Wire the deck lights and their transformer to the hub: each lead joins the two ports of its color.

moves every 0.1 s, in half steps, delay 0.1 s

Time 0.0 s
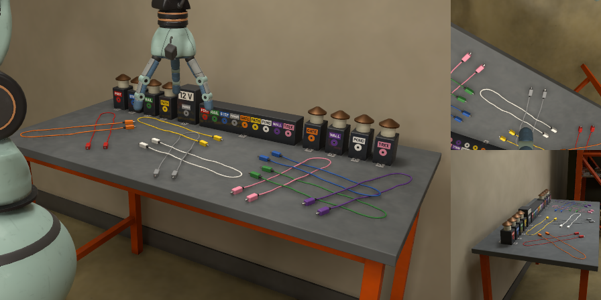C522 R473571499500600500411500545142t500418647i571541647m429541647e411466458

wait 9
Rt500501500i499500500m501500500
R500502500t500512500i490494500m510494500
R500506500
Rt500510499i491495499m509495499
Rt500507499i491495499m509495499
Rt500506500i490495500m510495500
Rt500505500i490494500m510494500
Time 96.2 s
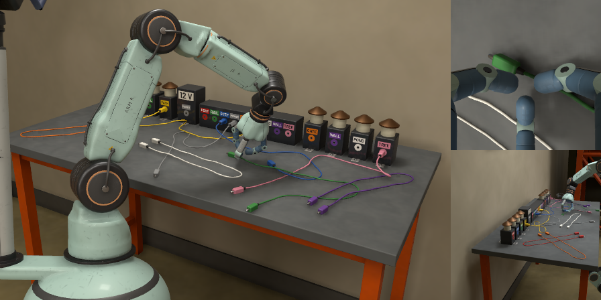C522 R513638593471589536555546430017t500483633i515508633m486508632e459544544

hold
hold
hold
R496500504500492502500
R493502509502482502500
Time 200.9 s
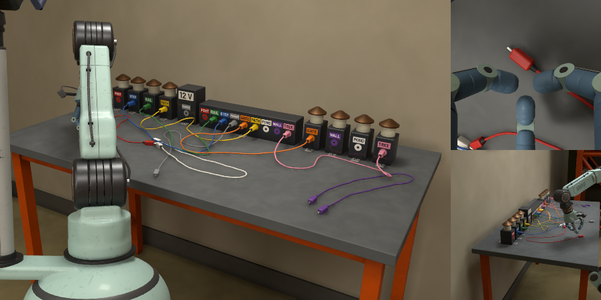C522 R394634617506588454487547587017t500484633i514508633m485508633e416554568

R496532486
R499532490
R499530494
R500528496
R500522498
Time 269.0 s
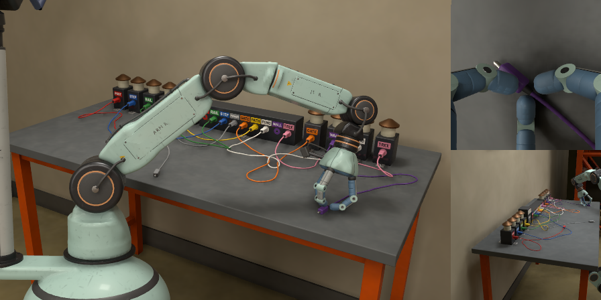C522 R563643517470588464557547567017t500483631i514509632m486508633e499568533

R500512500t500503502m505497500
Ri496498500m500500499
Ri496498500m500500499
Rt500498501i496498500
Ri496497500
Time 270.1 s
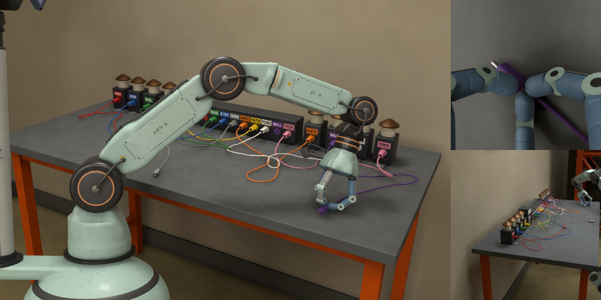C522 R563643518470588464557547567006t500486629i507504632m490505632e499568533

R500482498m509496494
R500476500
R500472500t500502500i490496493m510497494
R500468500t500502500
R500468500t500502500m510497495
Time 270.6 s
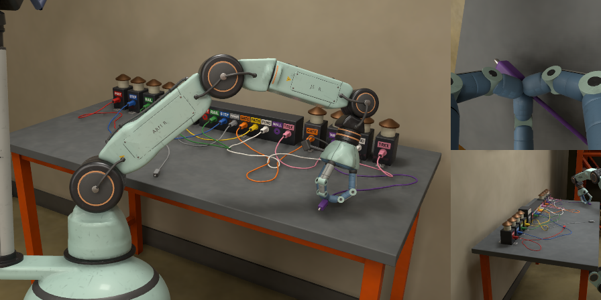C522 R563636517470589465557546568002t500489629i507501632m491502631e498567532

R500476500i489497493m510497494
R500488500t500503499m510497494
hold
hold
Ri488496493
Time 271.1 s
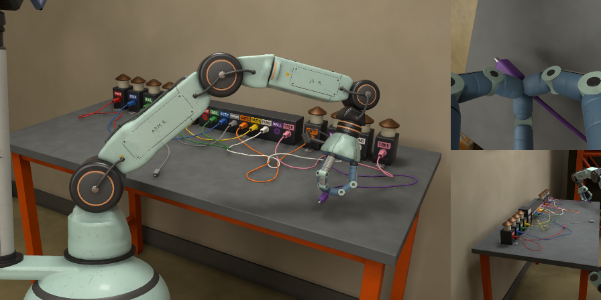C522 R563633517470589465557546568002t500490630i507501632m491502632e497566532

R498492504500504496500t500507496i483493487m516494488
R497476508503510490500t500512492i478490480m522491481
R492464521506516481500i477490478m522490479
R486464538509522477500t500513491m523490479
R480470555513528476500
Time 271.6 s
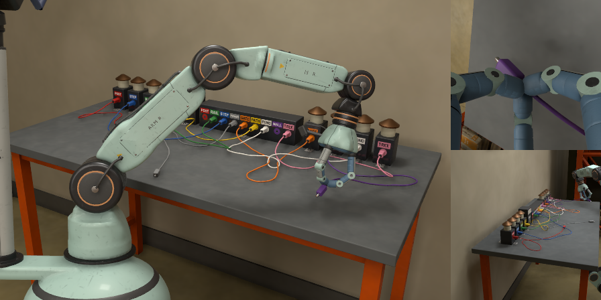C522 R561627522477593471570536562001t500490630i507501633m492502633e491559532

R479480563515536476500
R477486563517540476500i476489477
R477490563520544478500
R478494559520546482500
R482498556521548486500m523490478
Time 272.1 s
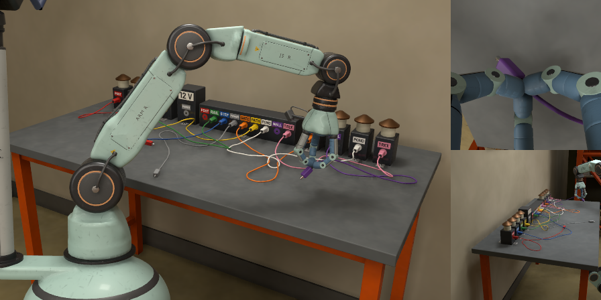C522 R556624540491599493593511534001t500491630i507501634m492502633e477550534

R482498554521548488500
R482498552523550489500
R481498548523550491500
R483500548521550494500
R483500546522550496500
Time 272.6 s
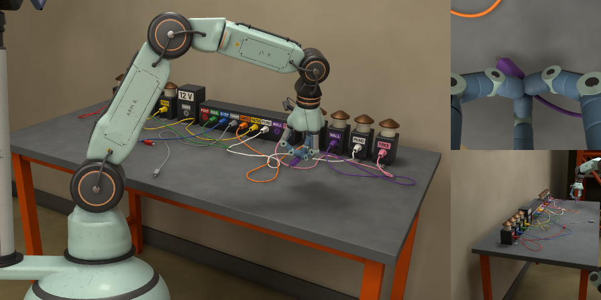C522 R551624554502599514599500489001t500491631i507501634m492502633e466544535

R483502546524550497500
R483500546524550499500
R485502546523550504500
R485502546523550505500t500513490
R485504546525550505500
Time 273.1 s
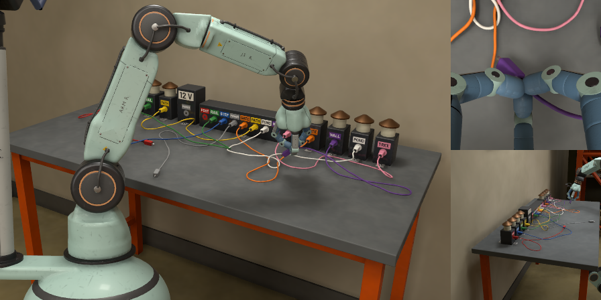C522 R547624567512594532583508445001t500491631i507501634m492502633e458541536

R483504546525550505500
R483502546525548507500
R483504546525548511500i475489476
R485506548526548513500
R484506550524546513500
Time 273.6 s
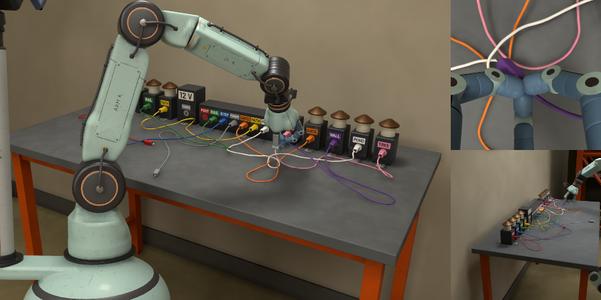C522 R543625580522587545548531418000t500491631i507501634m492502633e451539537

R484504552526546515500
R484506552526546515500
R484508554526544517500
R484508558526544519500
R485510562527542521500
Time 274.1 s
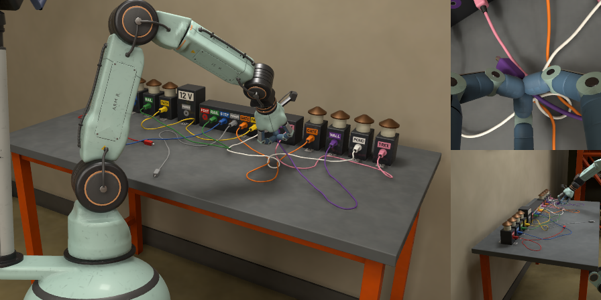C522 R538627595530579553505555416000t500491631i507501634m492502633e447539538

R485512566525542521500
R486516568525540521500
R489520568523534522500
R495524563520530520500
R502526554514522515500
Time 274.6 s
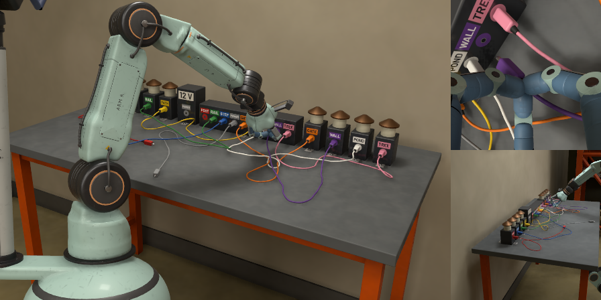C522 R535632613534574558465567435000t500491631i507501634m492502633e449541543

R505524542509512509500
R507520527505504506500
hold
hold
hold
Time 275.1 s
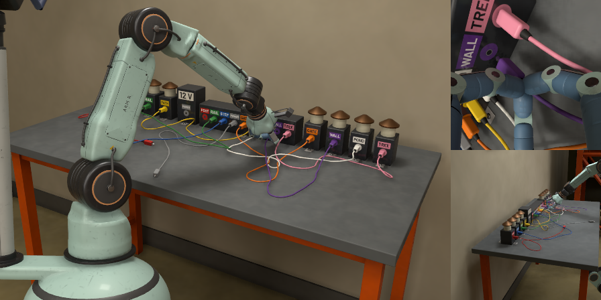C522 R536636620533573559458568440000t500491631i507501634m492502633e453543547

R500500500
hold
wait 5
R500498504506502497500
R503498508509504495500
R505500509
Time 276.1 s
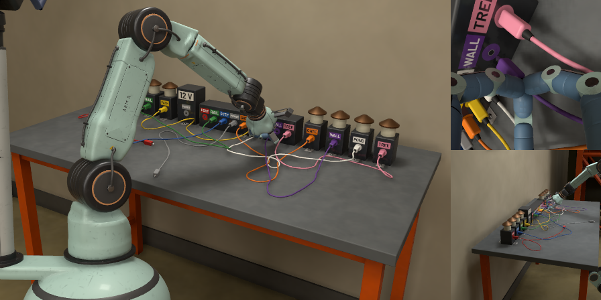C522 R537635620536570562459571443000t500491631i507501634m492502633e452543547

R505500509502502498500
R505500509
R505500509
R507500511
R508500513
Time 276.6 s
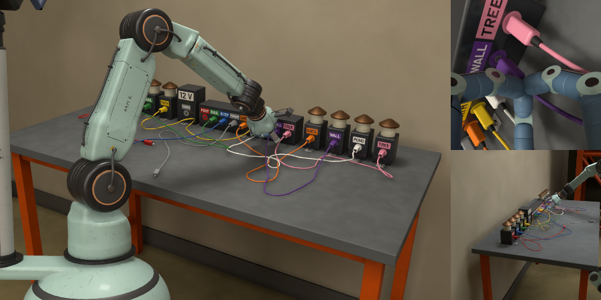C522 R538635623537570562459572444000t500491630i507501634m492502633e453544548

R508500515
R508500515
R508500515
R508500517
hold
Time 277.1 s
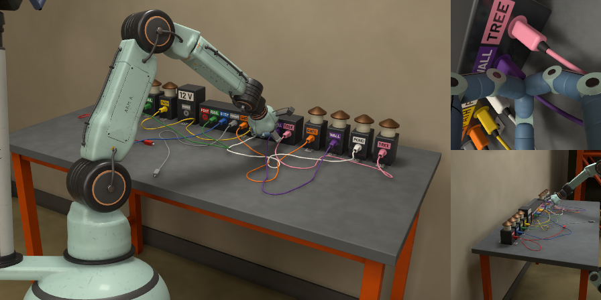C522 R539635624537570562459572443000t500492630i507503634m492503634e454545549

Rt500512491
R503504508
R500504502m523487477
R498504500i475487476
R498502498
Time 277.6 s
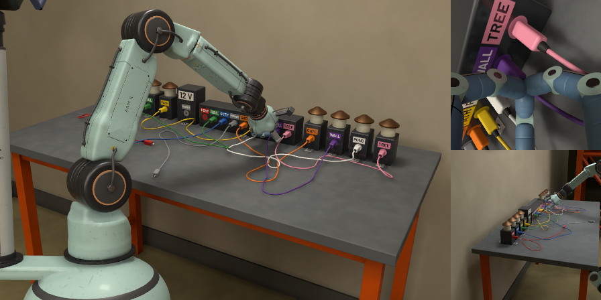C522 R539635624537569562459572444000t500492631i507502634m492503634e454545549

hold
Rm524488477
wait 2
Rt500511491i477489478m521490479
Rt500504496i488495488m511496489
Rt500495500i502503496m498503496
Rt500492501i507507498m493506498
Rt500492502i508508499m493507499
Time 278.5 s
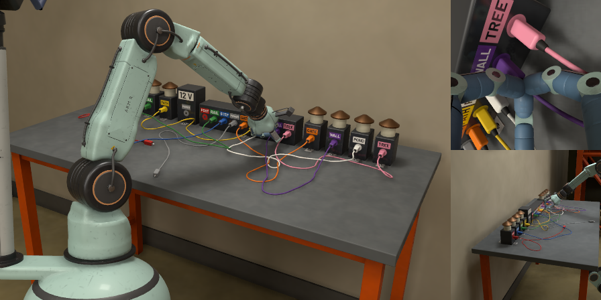C522 R539635624537570562459572444002t500489630i508502632m492503632e454545548

Rt500496502i508507501m494505502
Ri503502501
hold
hold
hold
R483484490500498498500
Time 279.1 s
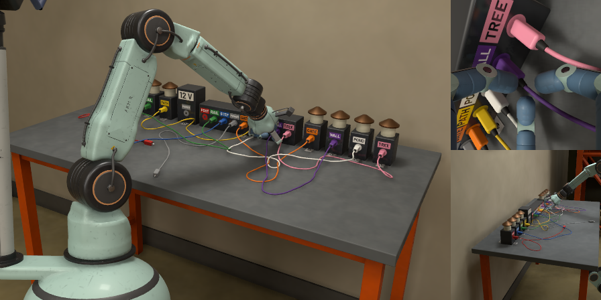C522 R539635624537570562459572444018t500483633i515509633m485509633e454545548

R466470482499492494500
R452468481493478489500
R446478486484464484500m500499500
R441484491479454478500m501499500
R439488495477446476500
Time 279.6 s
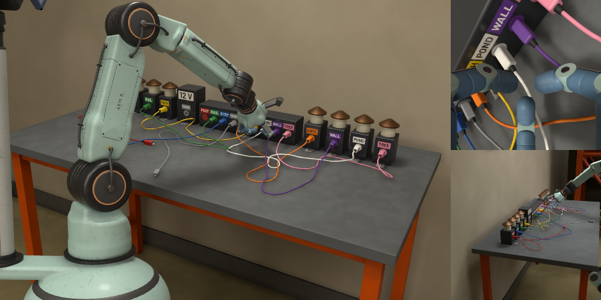C522 R526629619531571564484570430018t500483633i515509633m485508633e444539542

R441492497477442474500
R445494498479442474500
R448496500479442476500
R450496502479442476500
R452496503479440476500
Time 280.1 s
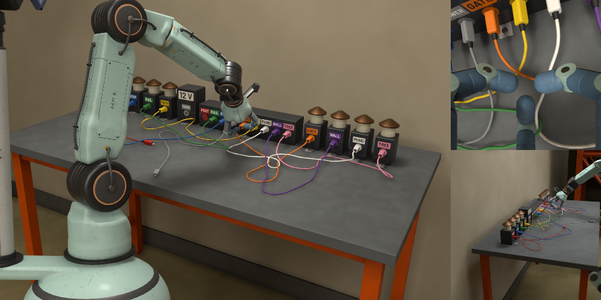C522 R510627619515578561541551424017t500483633i515509633m486508633e438537539

R454496503481440476500
R456498503481440476500
R456498503481440476500
R458498503481438478500
R458500505484438480500
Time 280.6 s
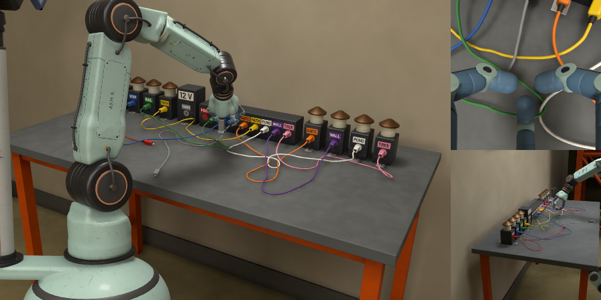C522 R498627619502586550586525455017t500483633i515509633m486508633e436537538

R460500504484438480500
R460500504484438480500
R460498504484438480500
R460500504484438482500
R460500506484436484500
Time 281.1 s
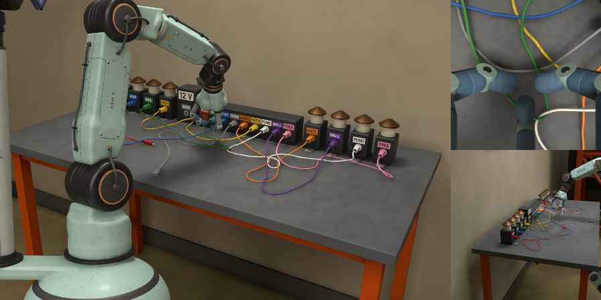C522 R487627619494593535600503509017t500483633i515509633m486508633e435537539

R458500507484436484500
R458500507484436484500
R460500506484436484500
R460500506482436486500
R458500507483436488500
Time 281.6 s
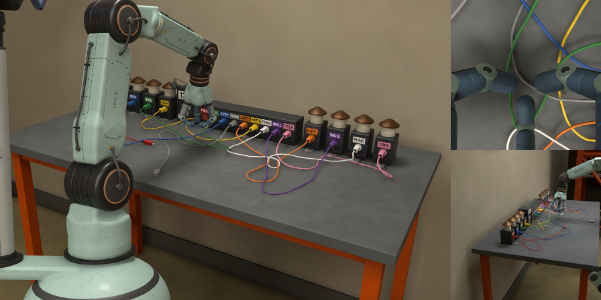C522 R476627620494598516576494565017t500483633i515509633m486508633e435538542

R458502507483436488500
R456502507483436488500
R456502507483436488500
R456502507483436490500
R455502507481438490500
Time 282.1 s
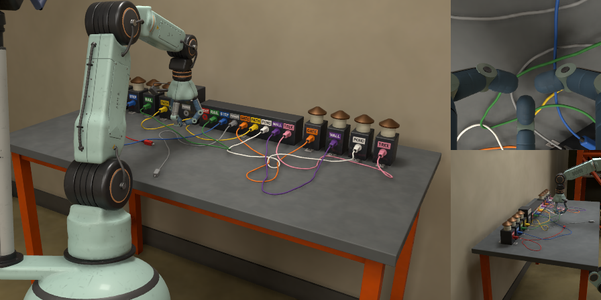C522 R464627621501600498525502597017t500483633i515509633m486508633e434540546

R455504507479436490500
R453504507479436490500
R450504506479436490500
R448504506479438490500
R446506506477438491500
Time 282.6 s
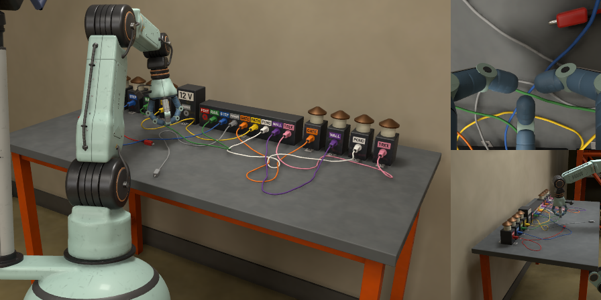C522 R452628622517597484467521592017t500483633i515509633m486508633e431542551

R443508508475438491500
R443508508475440491500
R444510506477446493500
R448512504481454494500
R460516502483468496500
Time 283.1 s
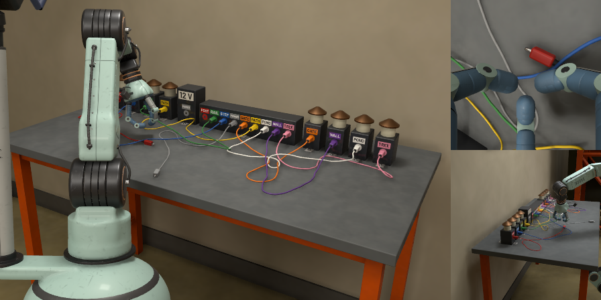C522 R438630624536590477429542556017t500483633i515509633m486508633e425546558

R470518503488478497500
R484512502494488499500
hold
R500502500500500500500
hold
